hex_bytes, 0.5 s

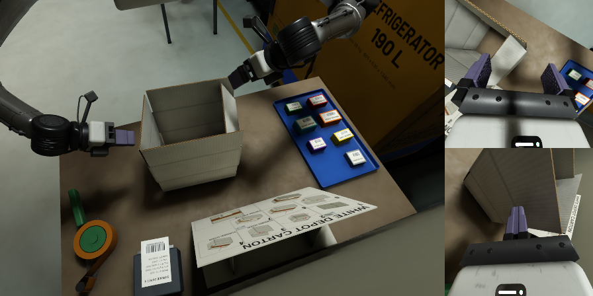R -237 567 345, 80 53 28, 59 -79 -17, 0. L 80 474 488, -49 83 28, 75 24 61, 94. Base. Camera 808, 2 87 49, 100 -2 0

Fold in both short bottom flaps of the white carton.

80E8F77929B2735608FDA8935DB8EE52D59AA63000800800800
